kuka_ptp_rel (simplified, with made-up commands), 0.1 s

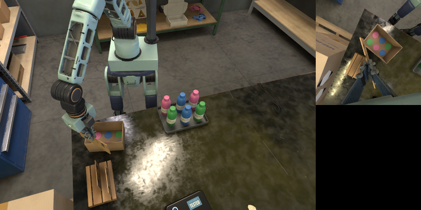R joints 6 33 -13 99 10 49 -80, 520 -140 1020, 1 1 -100, -83 55 -1, 2. Torso joints 443. Base. Camera 909 104 1747, -60 5 -80, 6 100 2

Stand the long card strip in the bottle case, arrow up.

PTP_REL {A1 0.85, A2 -1.80, A3 1.01, A4 3.03, A5 -0.75, A6 -1.32, A7 -3.81}
GRIP(0.0)
